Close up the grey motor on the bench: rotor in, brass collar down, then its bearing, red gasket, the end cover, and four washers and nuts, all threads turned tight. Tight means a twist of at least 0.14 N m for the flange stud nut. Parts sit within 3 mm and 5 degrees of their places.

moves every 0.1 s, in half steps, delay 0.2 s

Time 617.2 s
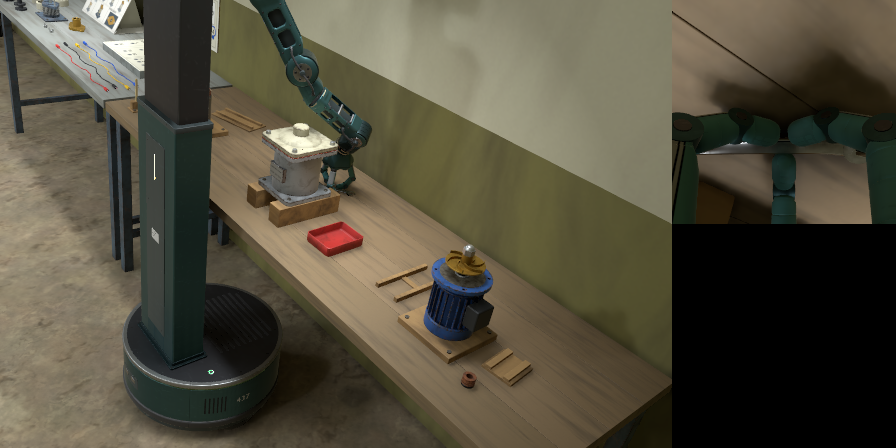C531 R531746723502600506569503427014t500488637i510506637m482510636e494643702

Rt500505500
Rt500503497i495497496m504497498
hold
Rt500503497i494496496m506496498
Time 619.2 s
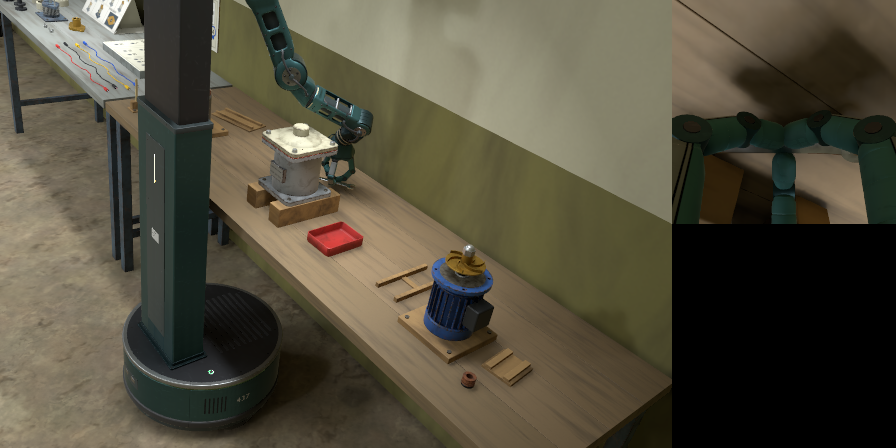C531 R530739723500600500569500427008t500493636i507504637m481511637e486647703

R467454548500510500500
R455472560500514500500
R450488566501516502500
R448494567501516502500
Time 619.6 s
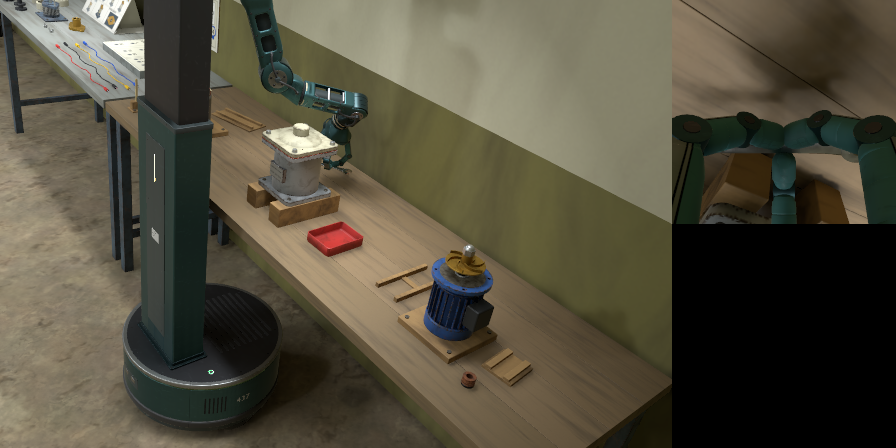C531 R526729730500600500566500425008t500493636i507504637m481511637e477651704

R446498567500516500500
R444500565502516499500
R442504562502518499500
R438506558501518502500
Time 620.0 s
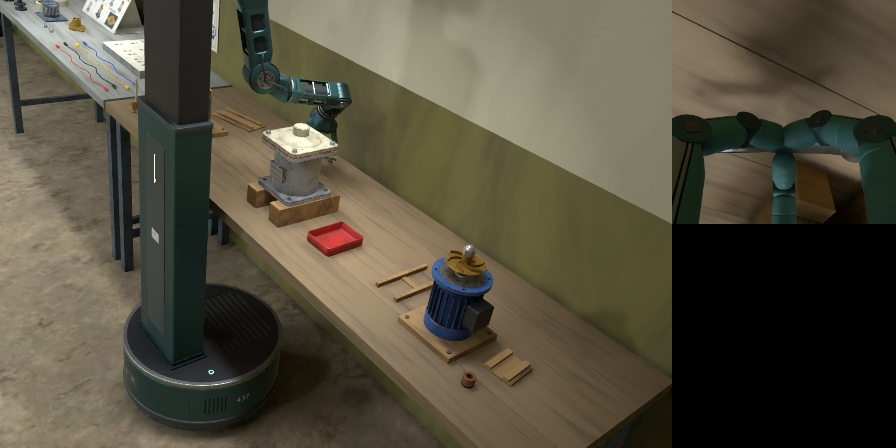C531 R513728746500600500555500417008t500493636i507504637m481511637e466653704

R433510551501516502500
R431514548502516499500
R430516544502516499500
R428518540503516500500
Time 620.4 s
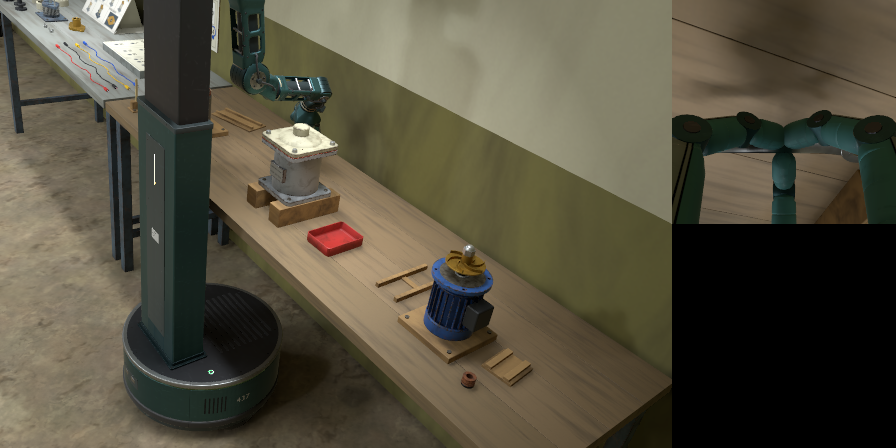C531 R499729758499600500544500410008t500493636i507504637m481511637e459654703

R428520540501516502500
R428522538501514502500
R440528534502512499500
R454534525500510500500
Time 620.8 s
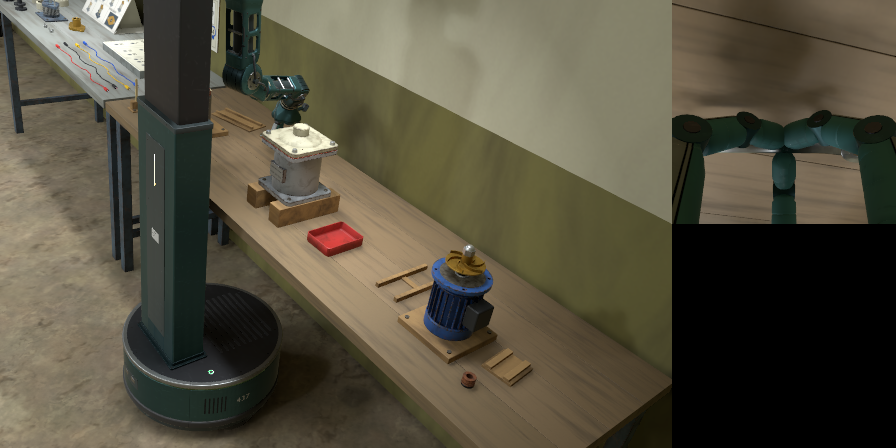C531 R485733766500600500534500406008t500493636i507504637m481511637e454654700

R474540515501506502500
R491542505
R500534500
R502522499
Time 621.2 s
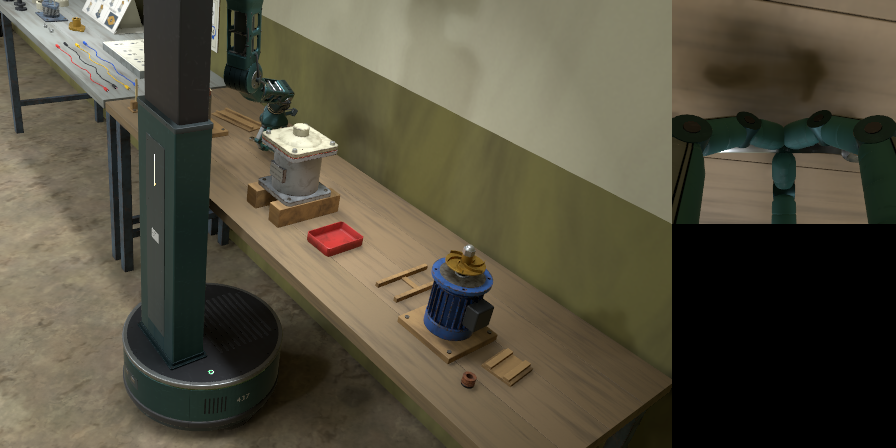C531 R475742772500600500527500404008t500493636i507504637m481511637e454654701

R502510499
hold
hold
R500502500t500501498i497498496m505497497
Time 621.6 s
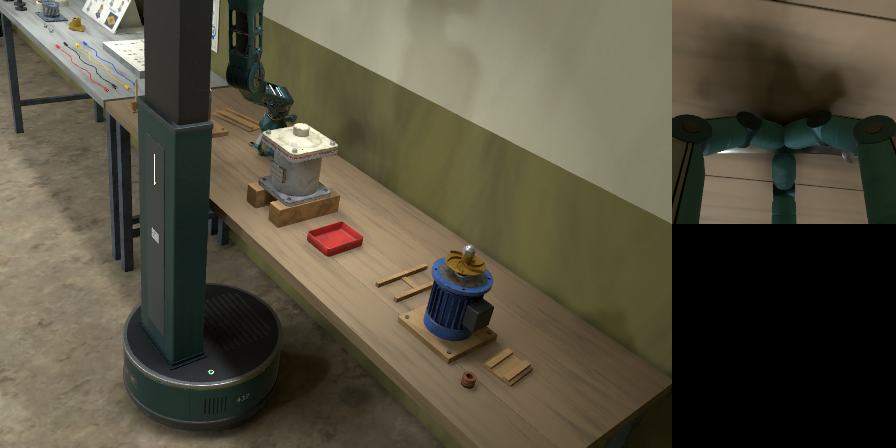C531 R475746772499600500527501404008t500493636i507504637m482511637e456654704

Rt500493500i505503499m501499499
Rt500484502i513507500m497502500
Rt500482501i515509500m496502500
R500500500i513508500m495503501
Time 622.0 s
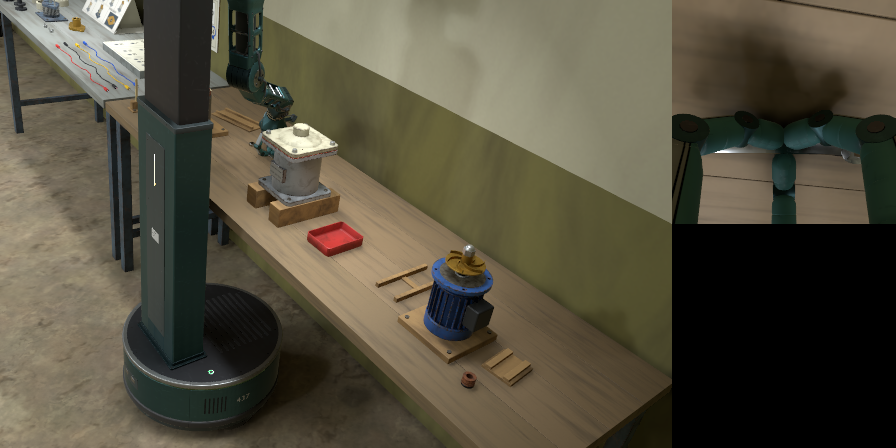C531 R475746772499600500527500404011t500489636i509505636m482511636e456654704

Rt500493499i507504500
Rt500498499m499501500
hold
hold
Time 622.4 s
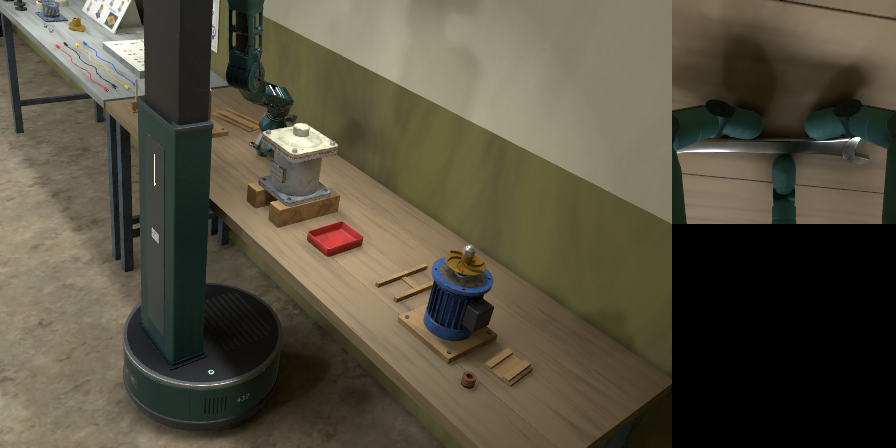C531 R475746772499600500527501404036t500473636i523513636m477513637e456654704

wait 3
R500496500
R500488500
R500476500
R500462500
R494458505500494500500
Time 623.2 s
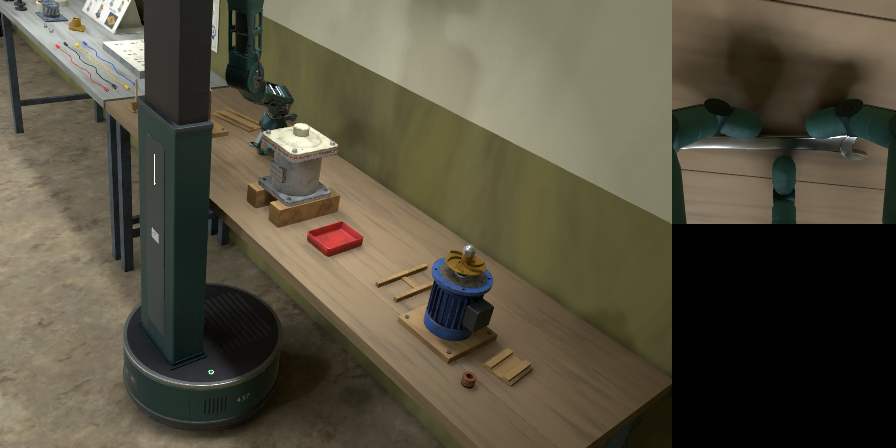C531 R475745772500600501527501404037t500473636i523513636m477513636e455654703

R481468515500486500500
R471480525500478500500
R468490530500472500500
R466498528500472500500
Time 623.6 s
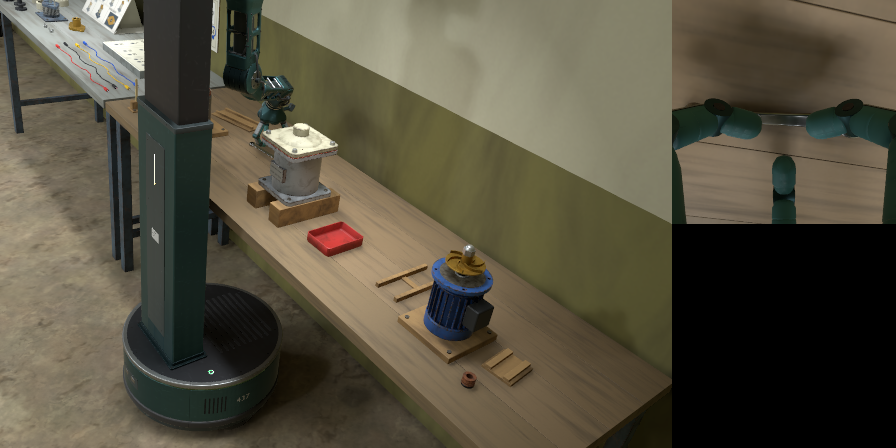C531 R472737774500600501534501406037t500473636i523513636m477513636e454654701

R465502527500472500500
R465502527500472500500
R466500528500472500500
R466500528501472502500
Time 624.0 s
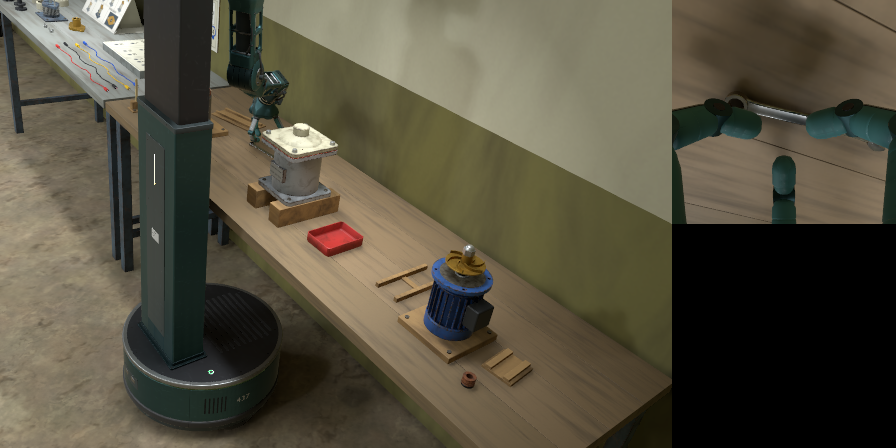C531 R465736780500600500553500415037t500473636i523513636m477513636e455654706

R468500527500474503500
R473500521498478501500
R483498513500484500500
R490500507
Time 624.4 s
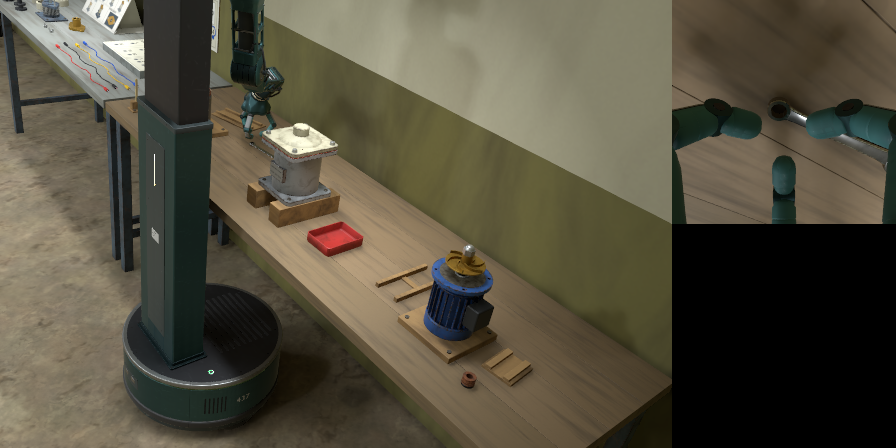C531 R458736786500600500569500428037t500473636i523513636m477513636e456653713

R497500502500498500500
hold
hold
hold
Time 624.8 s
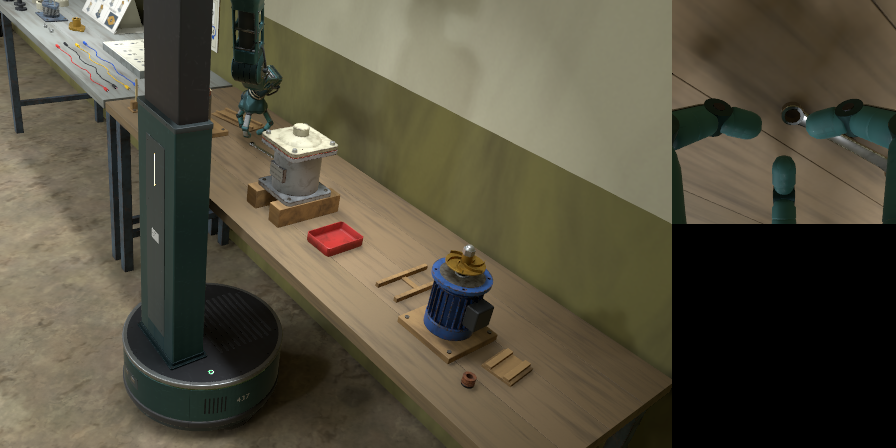C531 R456736787500600500573500432037t500473636i523513636m477513636e457652716

hold
hold
hold
R501500502
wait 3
R502512499500502500500
R502528499500504500500
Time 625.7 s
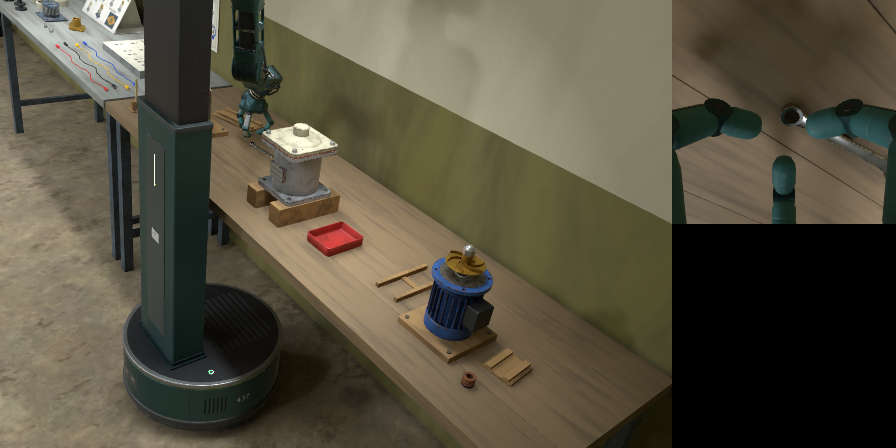C531 R456736788500600500573500431037t500473636i523513636m477513636e457652716

R500538500500504500500
R498542501500504500500
R500534500500504500500
R500522500
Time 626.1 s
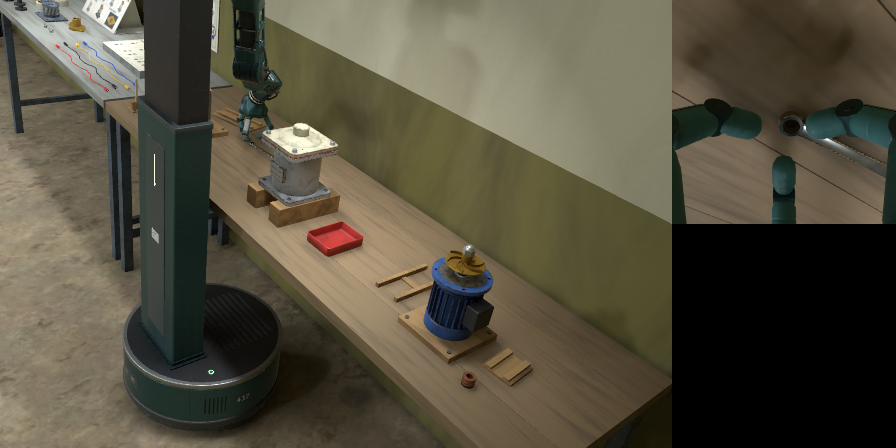C531 R456741788500600500571500430037t500473636i523513636m477513636e457652719

hold
hold
Ri500500501
Rm500500501
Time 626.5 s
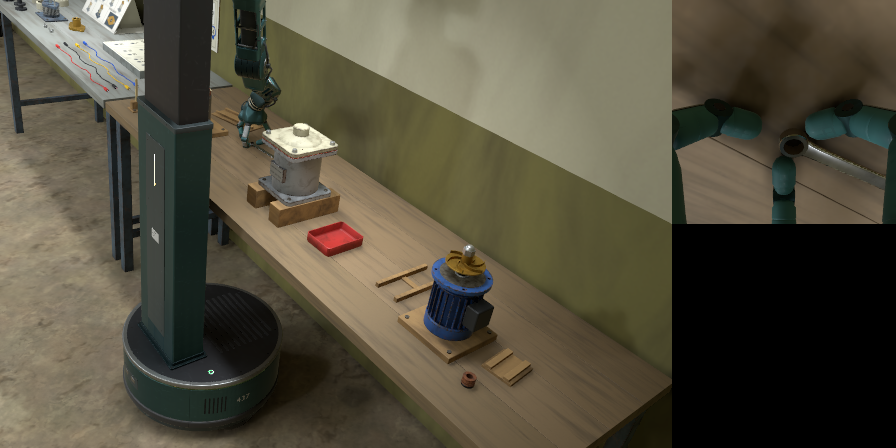C531 R456746788500600500570500429036t500473636i523513636m477513636e458651722

Rt500503501i498499501m502499501
Rt500508501i493496501m507496501
R499500498t500501500i499499500m501499500
Rt500501499i498499499m502499499
Rt500500499i499499499m501499499
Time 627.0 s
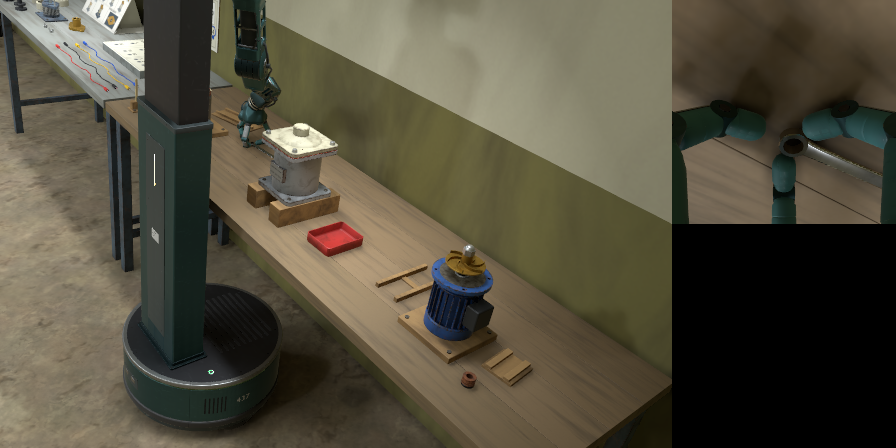C531 R456746788500600500570500429028t500478637i519511637m481511637e458651722

hold
hold
Rt500501500
hold
Rt500502501i499499501m501499501
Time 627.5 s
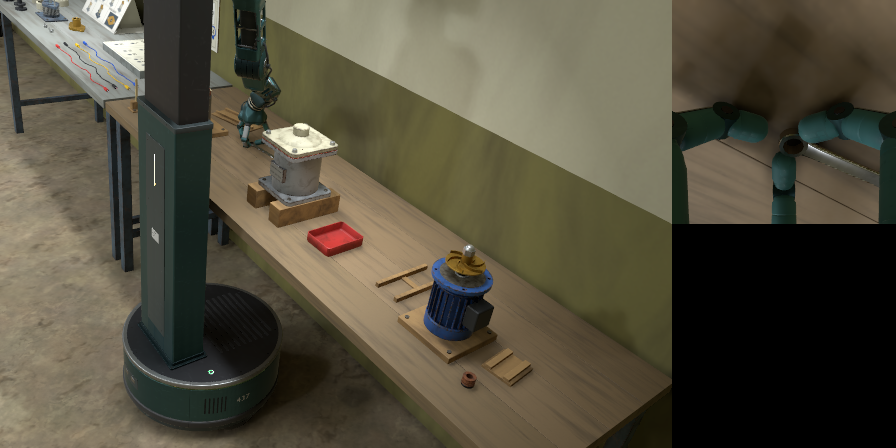C531 R456746787500600500570500429025t500478636i518510636m482510636e458651722

Rt500504501i497498501m503498501
Rt500504501
Rt500500499i499499499m501499499
Rt500498499
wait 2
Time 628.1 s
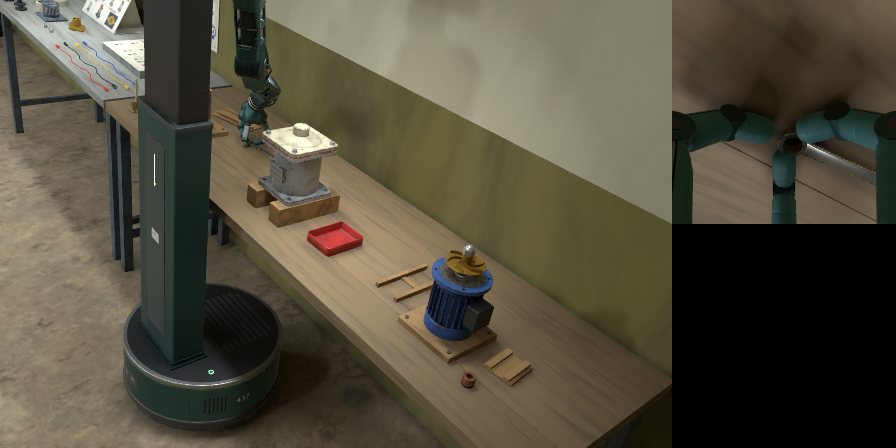C531 R456746788500600500570500429021t500482636i517510637m484510637e458651722

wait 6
R500498500
R500494500
R502490499
R502488499
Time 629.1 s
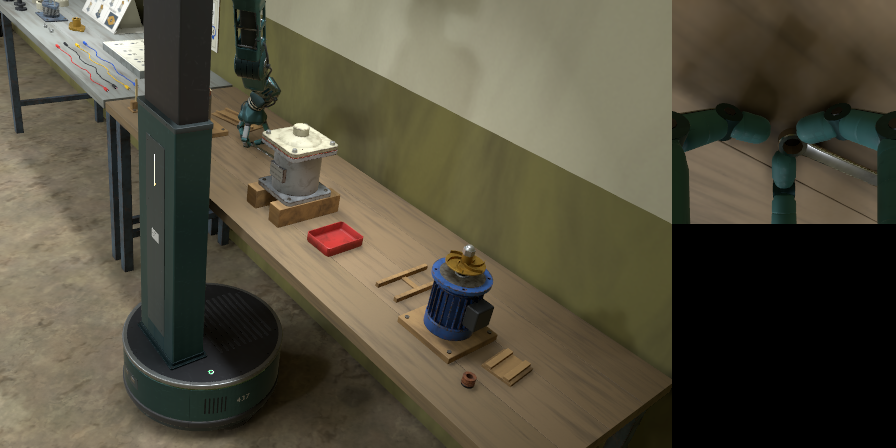C531 R456746788500600500570500429023t500480636i517510636m483510636e458651722

R500486497
R500484497
R502484499
R500486500
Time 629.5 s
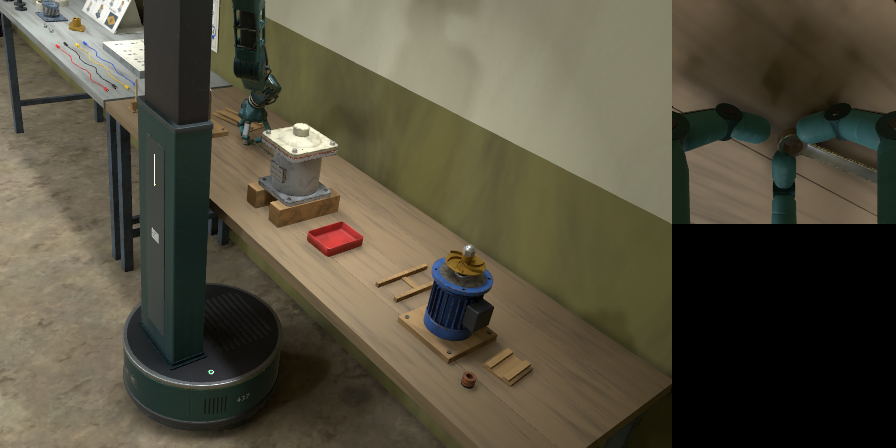C531 R456743787500600500570500429023t500480636i517510636m483510636e457652719

R500492500
hold
hold
hold
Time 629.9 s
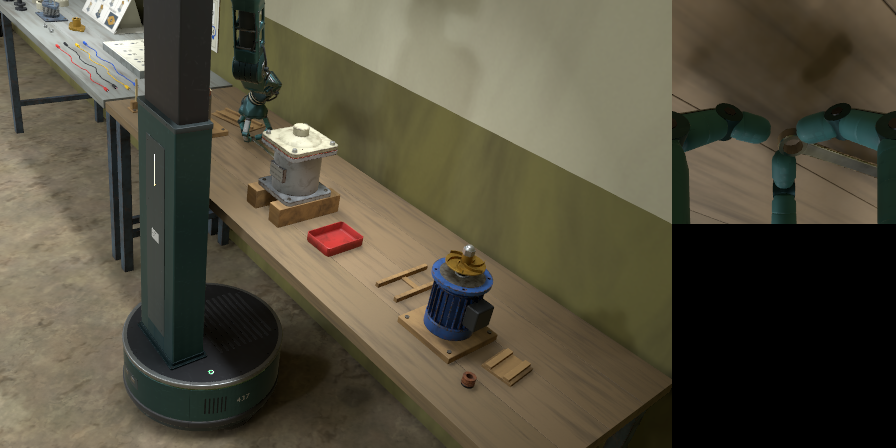C531 R456741787500600500570500429023t500480636i517510636m483510636e457652717

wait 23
R502494499
R502486499
R504476495
R505468494
R507464492
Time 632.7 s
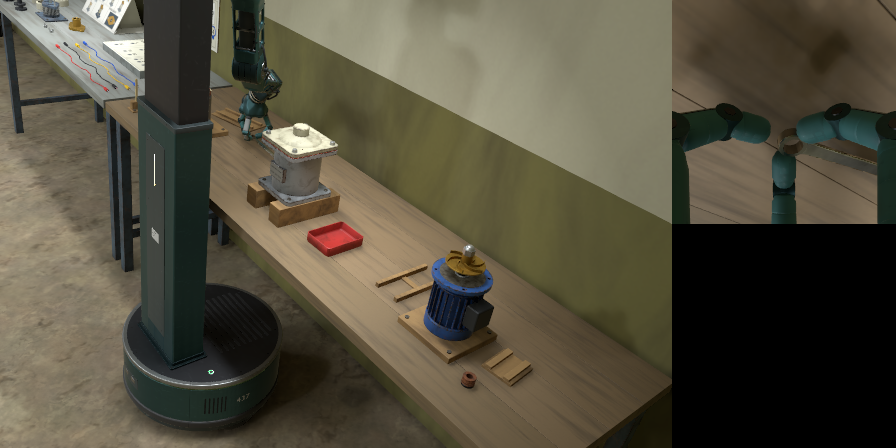C531 R457739787500600500570500429023t500480636i517510636m483510636e457652716

R508462491
R510462490
R511464489
R513464487
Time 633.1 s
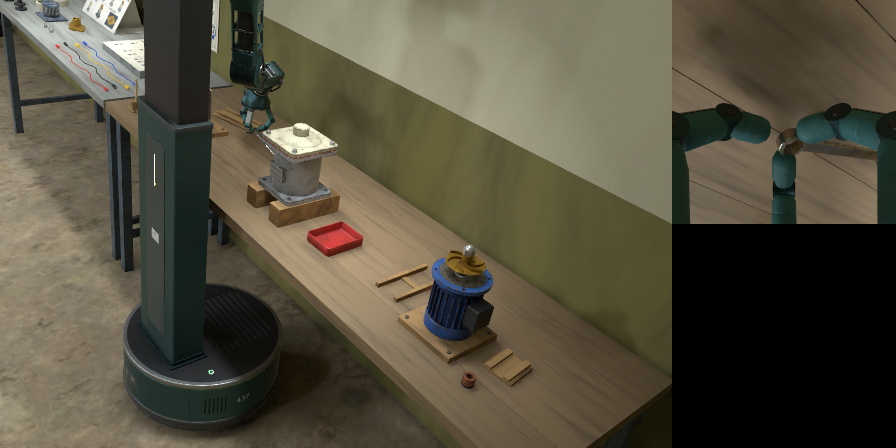C531 R458731785500600500570500429023t500480636i517510636m483510636e456653712

R515466483
R517466482
R518468484
R518470481
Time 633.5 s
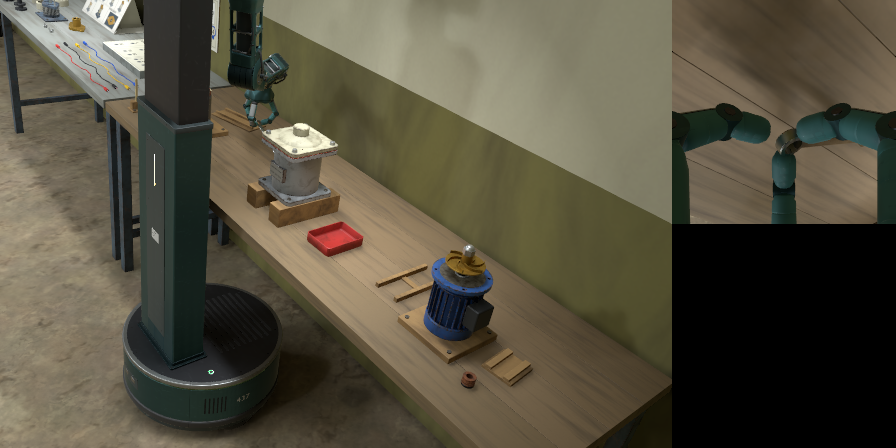C531 R461723782500600500570500429023t500480636i517510636m483510636e455654707

R520470480
R520474480
R519478483
R515484486
